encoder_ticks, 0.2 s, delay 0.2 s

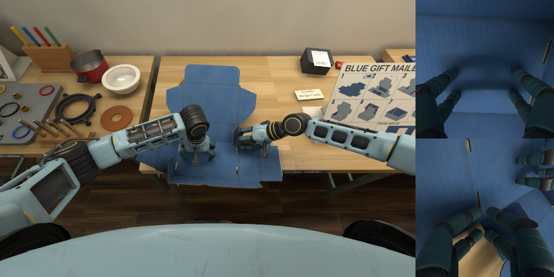R joints 54 57 -89 100 98 -34 -52, 440 -133 28, 15 62 -77, 17 75 64, 5, tips 19 -11 131, 19 11 132, -19 7 129, -19 -11 131. L joints 45 21 -74 95 48 -90 -24, 396 31 17, 1 0 -100, 4 100 0, 76, tips 19 48 131, 19 -45 131, -19 -44 131, -19 46 131. Torso joints 769. Base. Head 0 60. Camera 114 -3 632, 49 0 -87, -1 -100 0
2660,2701,1038,3181,3160,1662,1455,5,19,-11,131,19,11,132,-19,7,129,-19,-11,131,2558,2283,1202,3126,2596,1025,1770,76,19,48,131,19,-45,131,-19,-44,131,-19,46,131,769,0,0,2048,2043,2736

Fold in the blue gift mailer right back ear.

2690,2633,995,3196,2954,1721,1759,6,19,-11,131,19,11,131,-19,14,132,-19,-11,131,2550,2282,1196,3105,2590,1043,1763,83,19,50,131,19,-50,131,-19,-49,131,-19,50,131,768,0,0,2048,2042,2736
